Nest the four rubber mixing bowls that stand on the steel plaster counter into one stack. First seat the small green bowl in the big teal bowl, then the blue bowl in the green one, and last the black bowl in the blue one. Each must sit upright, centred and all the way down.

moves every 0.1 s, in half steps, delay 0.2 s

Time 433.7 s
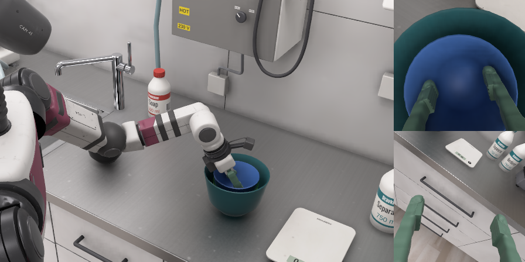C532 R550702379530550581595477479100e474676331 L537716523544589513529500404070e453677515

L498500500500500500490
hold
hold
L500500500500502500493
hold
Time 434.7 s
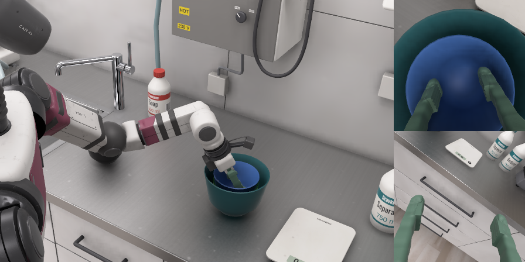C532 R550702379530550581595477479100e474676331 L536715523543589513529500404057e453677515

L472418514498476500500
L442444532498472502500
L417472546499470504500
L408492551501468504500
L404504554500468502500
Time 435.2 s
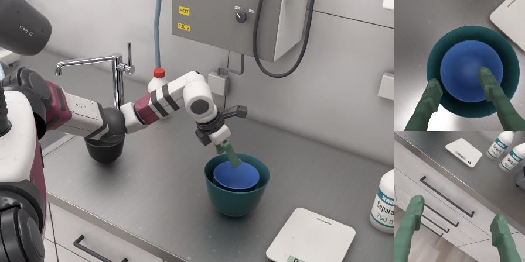C532 R551702378530550581595477479100e474676331 L528694528540589521551498414057e453671522

L404506554500468502500
L406506551502468502500
L406506551502466502500
L406506551500466502500
L406508551500466502500
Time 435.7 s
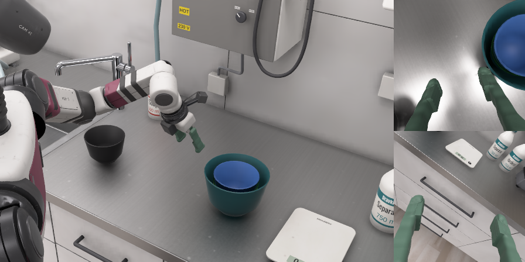C532 R550701379530550581595477479100e475676332 L502695542531589533574499433057e432667536

L406510551500466502500
L406514551500468502500
L406516549500468502500
L408518549500466502500
L410518549500466502500
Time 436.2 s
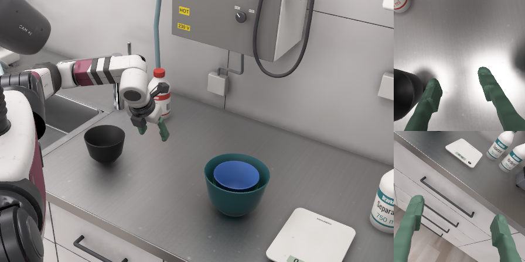C532 R550701379530550581595477479100e474676331 L478697555520589540590500457057e409651545

L410520547498466502500
L410522547498466502500
L410520549500466500500
L419518541500470500500
L438514531500478500500
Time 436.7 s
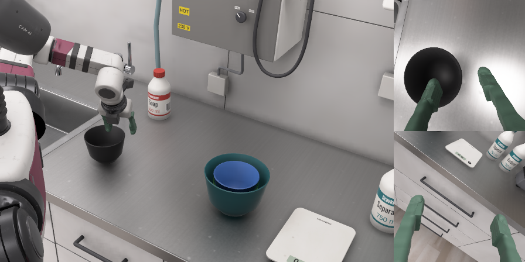C532 R550702379530550581595477479100e474676331 L450703569503590544600500492057e395630546

L460508520500486500500
L483502508500494500500
hold
hold
hold
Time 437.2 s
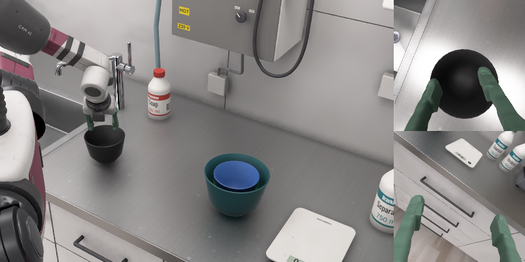C532 R550701379530550581595477479100e474676331 L438706575498590544600499507057e394619545

L498520500500494500500
L498542500500490500500
L500556502500486500500
L500560502500486500500
L502552500500490500500
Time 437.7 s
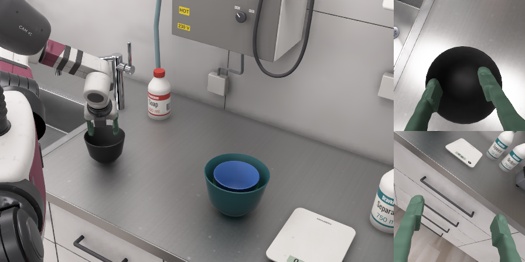C532 R550702379530550581595477479100e474676331 L438712575495590544599500512057e391628545

L502536498500496500515
L500518498
hold
hold
hold
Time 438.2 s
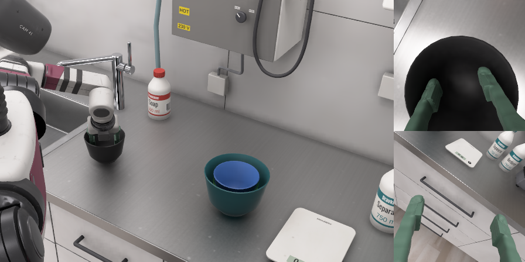C532 R550702379530550581595477479100e474676331 L438723576492590543598500518058e390646542

hold
hold
hold
L507472495500508500500
L521448489500518500500
L549446473500526500500
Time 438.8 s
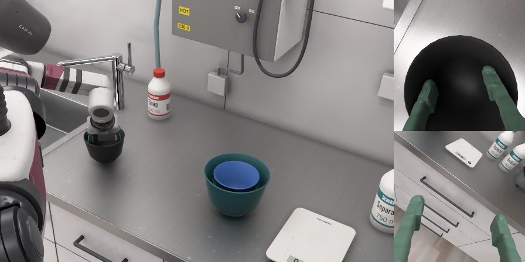C532 R550702379530550581595477479100e474676331 L438723576492590543598500518069e390646542

L575454459500532498500
L589458455500536498500
L590460453500536498500
L588460453500534500500
L588462453500534500500
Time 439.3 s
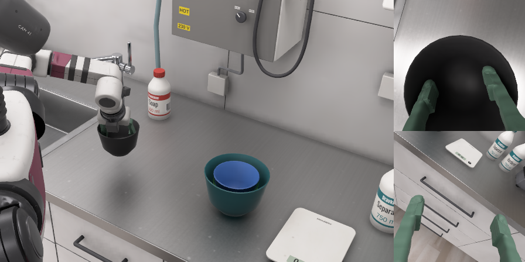C532 R550701379530550581595477479100e474676331 L453709568504590543600499492069e395640545

L588462453500534500500
L588462453500534500500
L590462453500534500500
L590464453502534500500
L590466453502534500500
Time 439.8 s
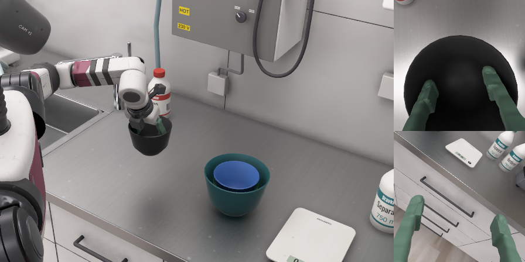C532 R550701379530550581595477479100e474676331 L478699555518590540592499460069e410653544

L588468452500534500500
L590470451500532500500
L592474451500532500500
L592480449500534498500
L592488449500534498500
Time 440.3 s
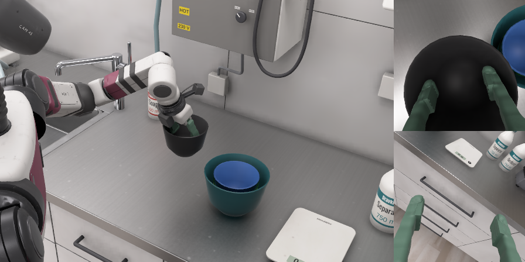C532 R550702379530550581595477479100e474676331 L501690543528590533576500435069e434663537

L592498451500532498500
L588506452500528498500
L571514460501524496500
L551516473501518496500
L525510489
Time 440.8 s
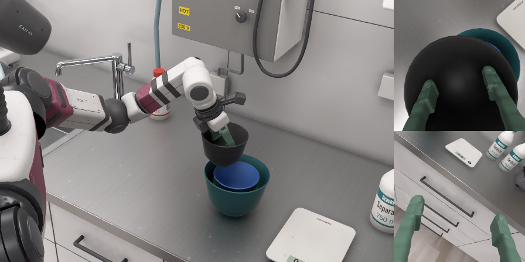C532 R550702379530550581595477479100e474676331 L530688528537590522550500413069e456666524

L504502497
hold
L496500503
hold
hold
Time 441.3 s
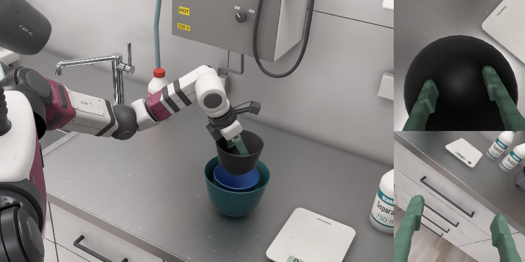C532 R550702379530550581595477479100e474676331 L537690524540590519543500410069e461666519

L500520500500504500500
L500540498500510502500
L499552496500512502500
L501554496500512500500
L502548498500510498500
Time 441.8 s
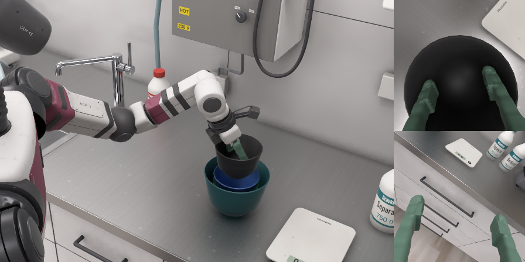C532 R551702379530550581595477479100e474676331 L537694524540590518540500408069e459668519

L500536498500508500500
L497528496500506500500
L498522498500504500500
L500512500
L500502500
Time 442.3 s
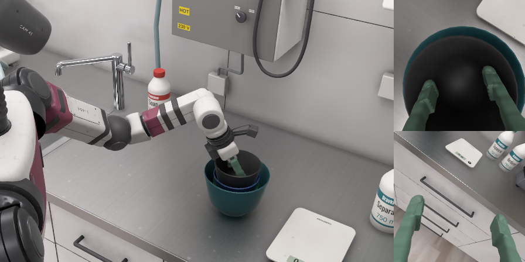C532 R550702379530550581595477479100e474676331 L537707523541590514531500405069e456673517

hold
hold
L500506498
L500512498
L500510500
L500504500
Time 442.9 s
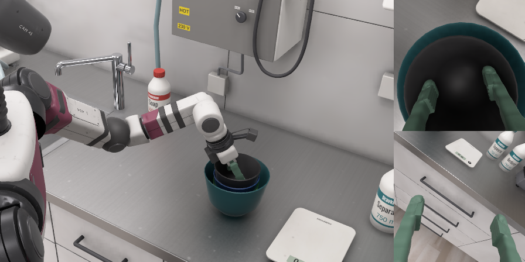C532 R550702379530550581595477479100e474676331 L537709523542590514531500405069e456674516

hold
hold
L500504500500502500490
L500504498500502500490
L500502498500500500490
hold
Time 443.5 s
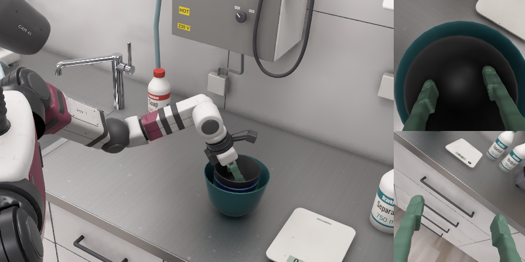C532 R550701379530550581595477479100e474676331 L537710523542590514531500405069e455674516

L500502500500500502490
hold
L500484498
L502458498500502498500
L497432496499506496540
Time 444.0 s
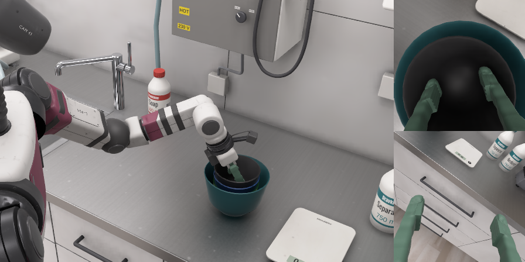C532 R550702379530550581595477479100e474676331 L537710523541590514530500405059e455674516

L487414494499508496540
L468414486498508498540
L442428478498510498540
L423444472498510498535
L415456469496510501500
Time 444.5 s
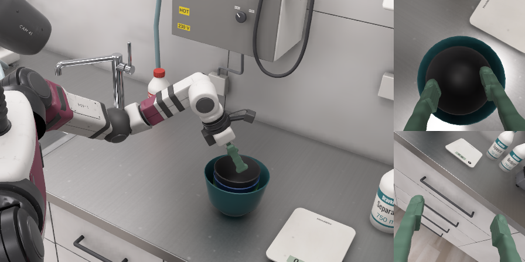C532 R551702379530550581595477479100e474676331 L534692521545589511525499403065e455669522

L421466470496510501500
L438476476498508500500
L462486485
L485496492
hold
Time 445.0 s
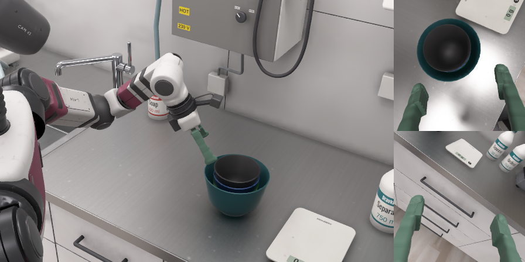C532 R550701379530550581595477479100e475676332 L514680514547588505517497401100e444666531

hold
L500500500
hold
hold
hold
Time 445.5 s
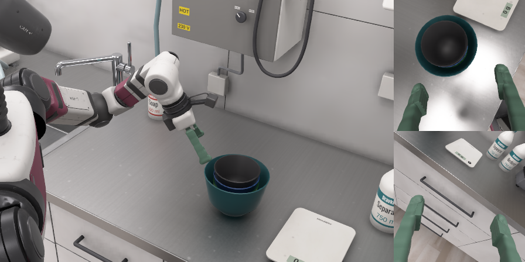C532 R551702379530550581595477479100e474676331 L512680513546588505516497401100e443666532

hold
hold
hold
hold
hold
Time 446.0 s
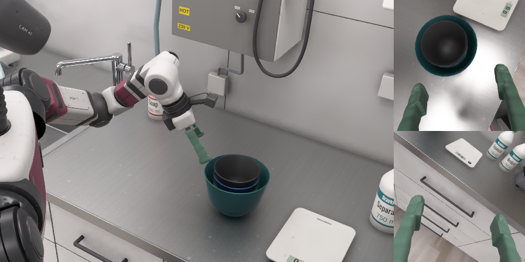C532 R550702379530550581595477479100e474676331 L512680512546588505516497401100e443666532

hold
hold
hold
hold
hold
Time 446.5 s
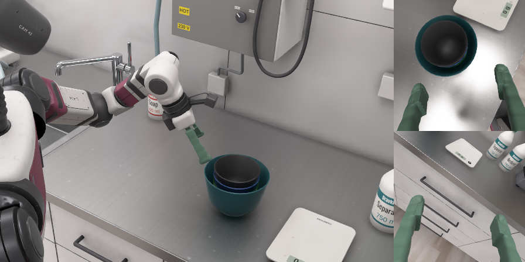C532 R550702379530550581595477479100e474676331 L512680513546588505516497401100e443666532

done
